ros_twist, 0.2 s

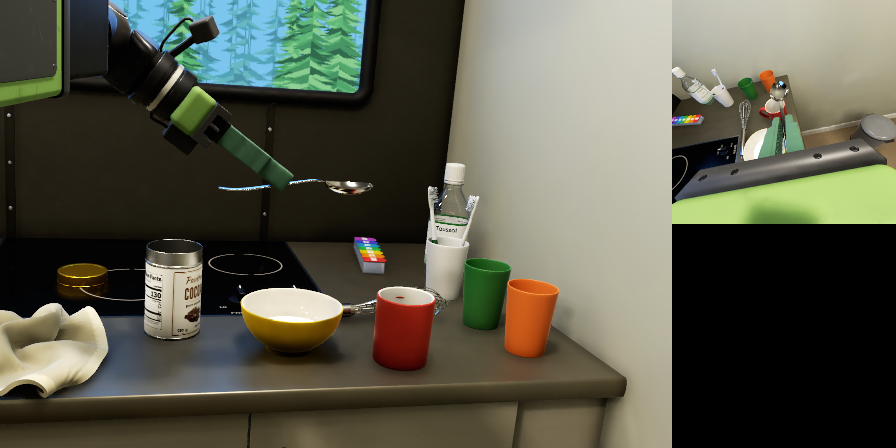R 395 642 261, 81 1 -58, 1 -100 0, 8. Camera 227 -241 416, 26 94 -23, 97 -25 8

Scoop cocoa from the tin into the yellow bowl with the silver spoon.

twist: {linear: {x: -0.101, y: 0.077, z: -0.028}, angular: {x: 0.00, y: 0.14, z: 0.00}}
gripper: {position: 0.001}
